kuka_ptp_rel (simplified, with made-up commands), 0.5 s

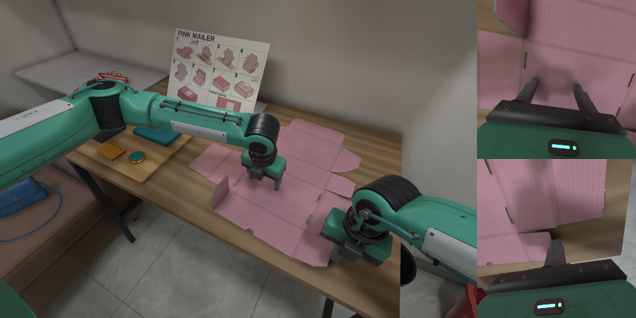R joints 108 50 -123 115 -85 66 -120, 515 -245 26, -1 6 -100, -1 -100 -6, 0. L joints 83 16 -92 89 71 -83 74, 630 -8 17, 22 0 -98, -1 -100 0, 74. Torso joints 516. Base. Camera 229 -169 523, 61 38 -70, 53 -85 0

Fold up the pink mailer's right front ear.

R: PTP_REL {A1 -1.38, A2 4.16, A3 5.39, A4 0.52, A5 7.54, A6 -5.00, A7 -5.45}
L: PTP_REL {A1 0.00, A2 -0.02, A3 0.00, A4 -0.07, A5 0.02, A6 0.00, A7 -0.04}
L: GRIP(73.6)
